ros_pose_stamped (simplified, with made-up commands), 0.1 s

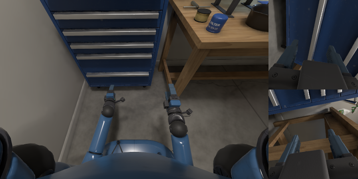R 459 -206 400, 100 0 0, 0 0 100, 69. L 569 166 234, 94 3 -34, 34 2 94, 70. Base. Head 0 55. Camera 102 0 912, 57 0 -82, 0 -100 0
right_pose: {position: {x: 0.4587, y: -0.2055, z: 0.4005}, orientation: {x: 0.499, y: 0.501, z: 0.500, w: 0.500}}
right_gripper: {position: 0.0687}
left_pose: {position: {x: 0.5690, y: 0.1661, z: 0.2339}, orientation: {x: 0.567, y: 0.588, z: 0.413, w: 0.402}}
left_gripper: {position: 0.0704}
base: {forward: 0.0000, left: 0.0000, turn_left: 0.000}
head: {pan: 0.001, tilt: 0.958}

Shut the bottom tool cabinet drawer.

finished: true
